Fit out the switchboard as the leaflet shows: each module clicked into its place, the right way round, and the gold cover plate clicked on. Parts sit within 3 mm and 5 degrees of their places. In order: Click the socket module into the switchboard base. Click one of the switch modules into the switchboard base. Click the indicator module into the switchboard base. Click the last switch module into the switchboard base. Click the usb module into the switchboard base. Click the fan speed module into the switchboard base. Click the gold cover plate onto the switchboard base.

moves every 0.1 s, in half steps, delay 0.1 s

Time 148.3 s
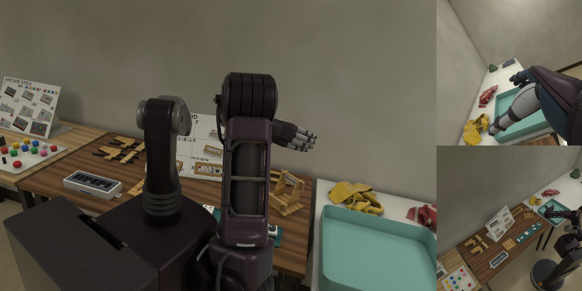C525 R561577437568542560569492428081t513490603i518589604m503590605r489590602l476588586e516535368

hold
R498496499
R498482499e500484500
R497466500e500466500
R497448500e500452500
R497442500e501450498
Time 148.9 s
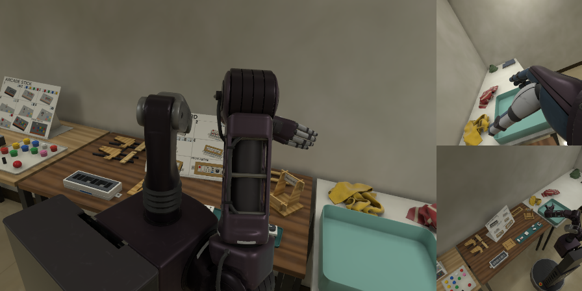C525 R561573437568542560569493428081t513490603i518589604m503590605r489590602l476588586e516532368

R500444500e500450497
R500448500e500452500
R500450500e500452500
R497452500e500452500
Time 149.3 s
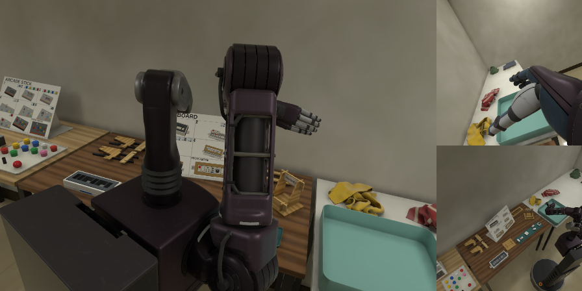C525 R561563437568542560569493428081t513490603i518589604m503590605r489590602l476588586e516523367

R497454500e500452500
R497458500e500452503
R499468502e498456506
hold
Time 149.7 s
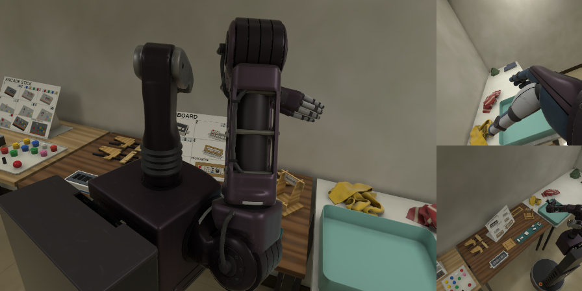C525 R561554437568542560569493428081t513490603i518589604m503590605r489590602l476588586e516514367

hold
R498500499
hold
hold
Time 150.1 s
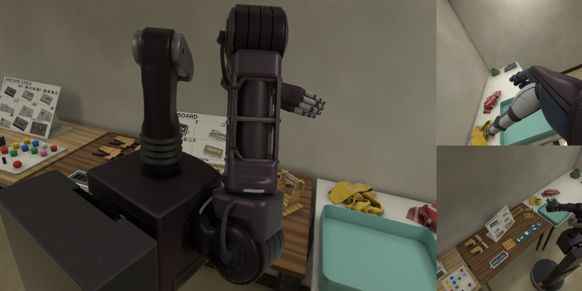C525 R561553437568542560569492428081t513490603i518589604m503590605r489590602l476588586e515511368

hold
R499494502
R499480502e502482501
R497462500e500464500
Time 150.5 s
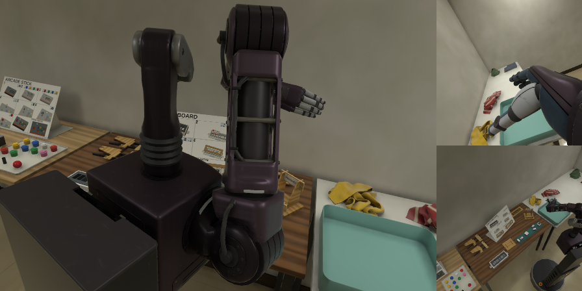C525 R561552437568542560569492428081t513490603i518589604m503590605r489590602l476588586e516511368

R498448499e501450498
R498446499e501450498
R498448499e501450498
R497462500e499456504
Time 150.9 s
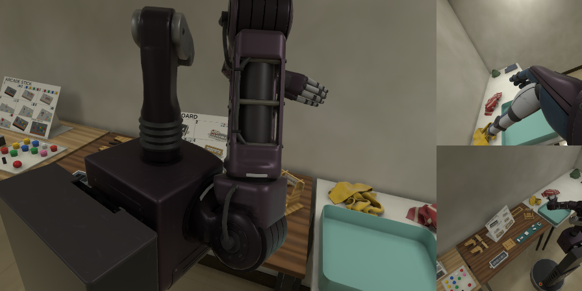C525 R561544437568542560569492428081t513490603i518589604m503590605r489590602l476588586e516503367

hold
R499496502
hold
hold
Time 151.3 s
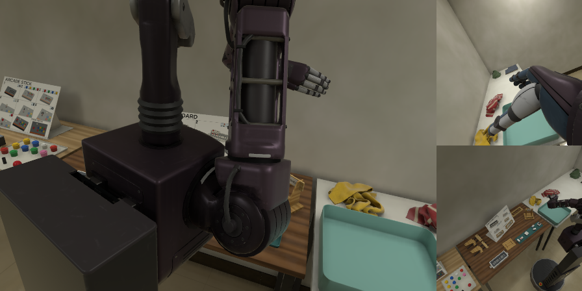C525 R561539437568542560569492428081t513490603i518589604m503590605r489590602l476588586e516497368

hold
hold
B500503503
B500510512
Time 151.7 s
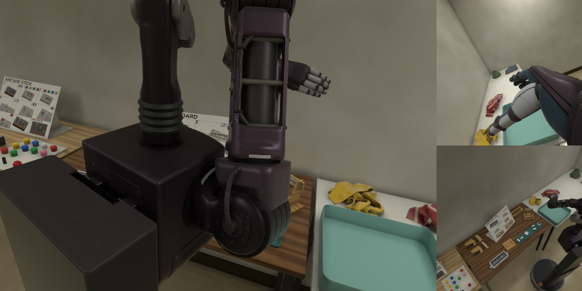C525 R561539437568542560569493428081t513490603i518589604m503590605r489590602l476588586e516497368

B500520524
B499531537
B498541548
B498550558
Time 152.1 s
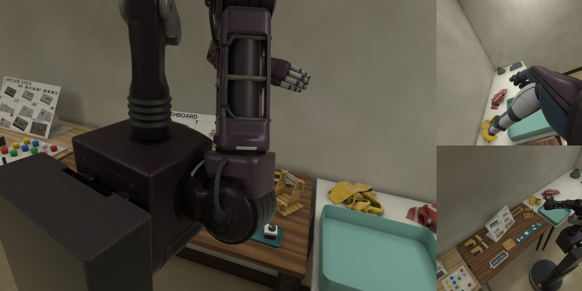C525 R547539449563542565574493433081t513490603i518589604m503590605r489590602l476588586e508497375

B497557566
B496563574
B495567579
B496569582
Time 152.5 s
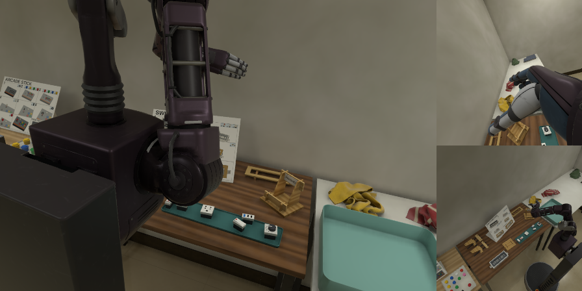C525 R505539473549542576585493449081t513490603i518589604m503590605r489590602l476588586e483497392

B495571584
B495570582
B495568580
B496564575
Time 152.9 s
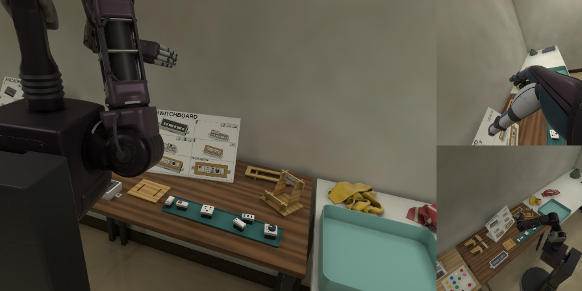C525 R449539491530542586595492470081t513490603i518589604m503590605r489590602l476588586e448497407

B497556567
B498550559
B498541549
B499533539
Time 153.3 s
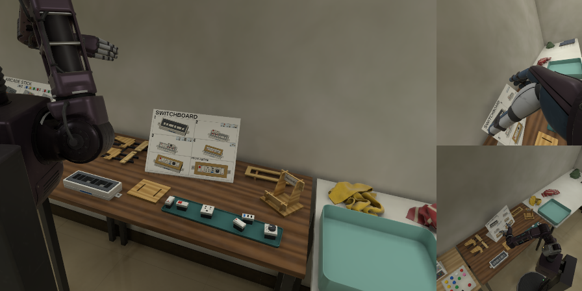C525 R402539495514542590599492488081t513490603i518589604m503590605r489590602l476588586e415497412

B499523527
B500512514
hold
hold
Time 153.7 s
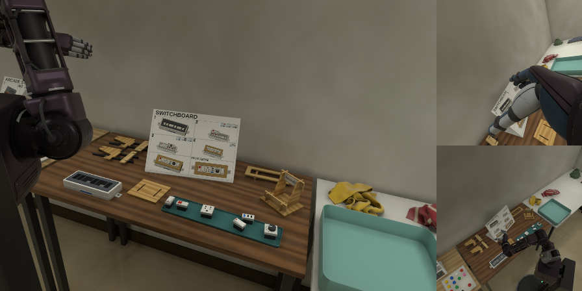C525 R385539494508542590600492495081t513490603i518589604m503590605r489590602l476588586e401497413

hold
hold
hold
hold
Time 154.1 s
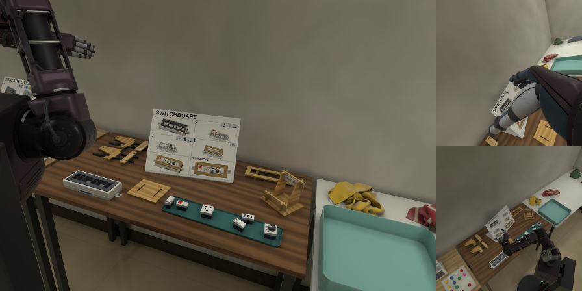C525 R386539494508542590600493495081t513490603i518589604m503590605r489590602l476588586e401497413

hold
hold
hold
Rr500498500
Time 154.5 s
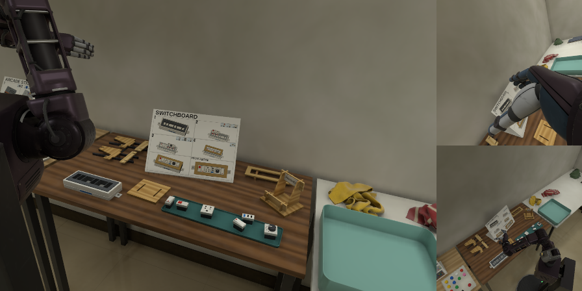C525 R386539494508542590600493495081t513490603i518589604m503590605r489590602l476588586e401497413

Ri501500500m501500500r500479500l501492504
Ri502500500r501454487l503466504
Rm502500500r502451465l506448486
Rr502469455l505458464
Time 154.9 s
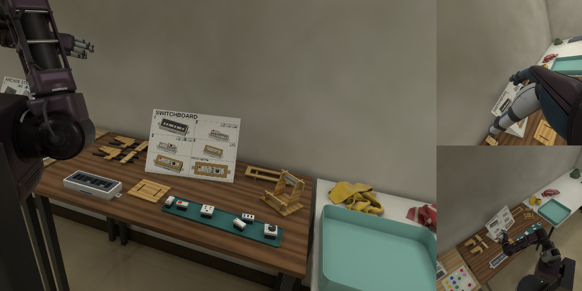C525 R386539494508542590600492495081t513490603i519589604m504590605r490565601l478574591e401497413

Rr501491471l502481464
Rr500499488l501497480
Rr500500496
Rr500500498
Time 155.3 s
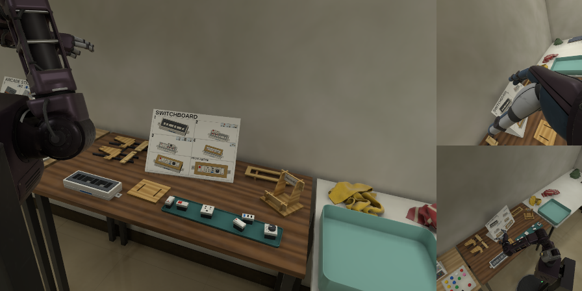C525 R386539494508542590600492495081t513489603i520589604m505590605r491534558l482532553e401497413

R500504500499500504500l500500498
R503516502496500512500r500500499
R508532506490500523500
R513548510485502536500
R516562512482504549500l500501499e551498532
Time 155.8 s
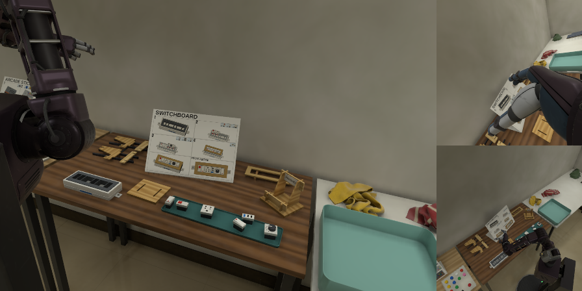C525 R387542495505545589600499495081t513489603i520589604m505590605r491534556l482532551e403497415

R517578511478508564500e563502539
R514590505474512576500e580506547
R508598499470518588500e595516556
R502598494466526595500e607526561
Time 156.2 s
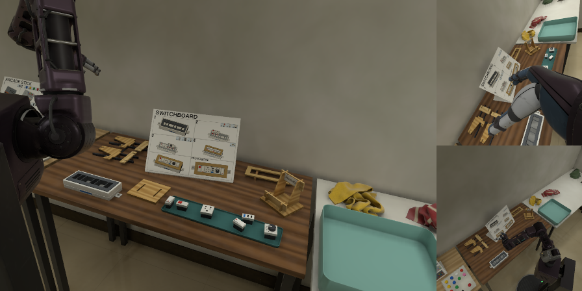C525 R389556497489555583593536488081t513489603i520589604m506590605r491534555l482533550e415498422

R497598488462536605500e619538562
R491590483457548614500e629552559
R489578481454560618500
R491562485451572619500
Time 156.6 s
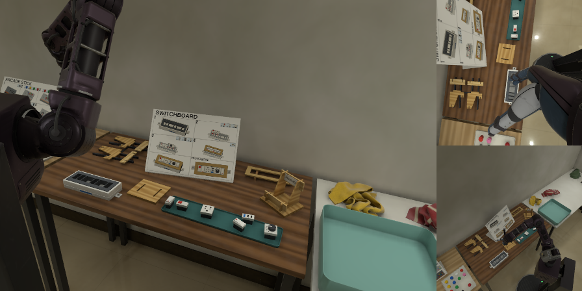C525 R388575495467559574546578458081t513489603i520589604m506590605r491534555l482533550e436504433

R499548492445582619500
R510536500439592617500
R529528512436598615500
R548526522431604611500
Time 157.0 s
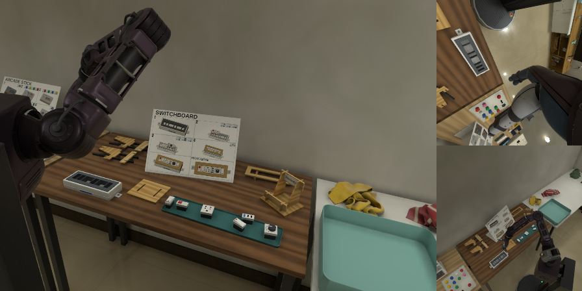C525 R387584493461556573468566432081t513489603i520589604m506590605r491534555l482533550e461520440

R574528529431606606500
R595536531427610600500
R615546528429610594500
R629560519431608586500
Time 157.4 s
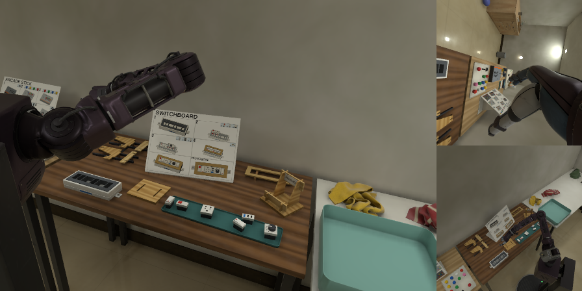C525 R401590499470565570405482476081t513489603i520589604m506590605r491534555l482533550e483543435

R638570508434604578500
R640580492439600572500
R636584479445594564500
R627584464450586555500
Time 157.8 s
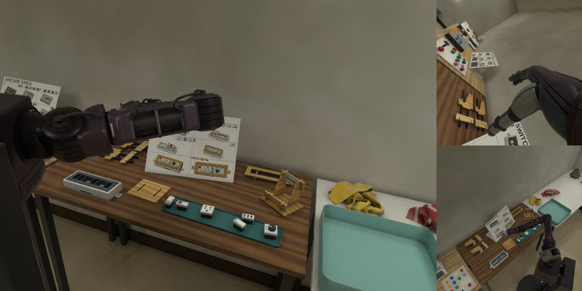C525 R423602501475578557430444545081t513489603i520589604m506590605r491534555l482533550e497562419

R614578457456578547500
R598572449462568539500
R579562450470556529500
R562550457474546523500
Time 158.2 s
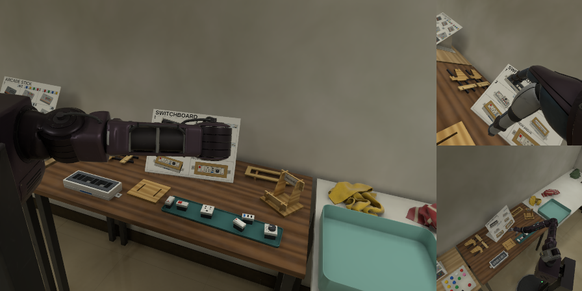C525 R450619493473586544494453588081t513489603i520589604m506590605r491534555l482533550e502572403

R544536466481534515500
R524522478487522510500
R510510490
hold
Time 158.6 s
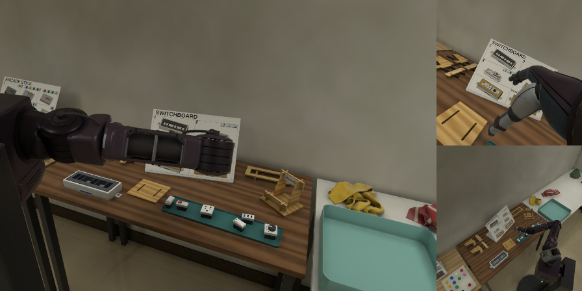C525 R459627486473588539522466592081t513489603i520589604m506590605r491534555l482533550e502575394

hold
R497500500
hold
R500502500500502500500
R518516503490514503500
R554542509475538509500
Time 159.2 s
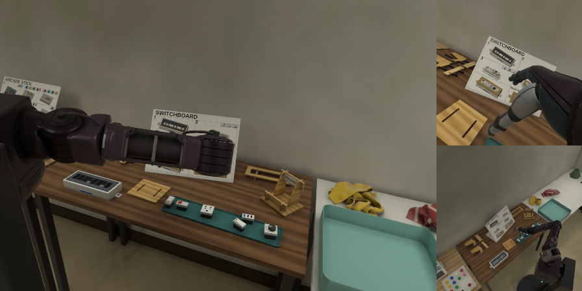C525 R460627485473588538523467592081t513489603i520589604m506590605r491534555l482533550e502575394

R598574510458570515500
R633598502447602517500
R649604481443624511500
R640596460445636503500
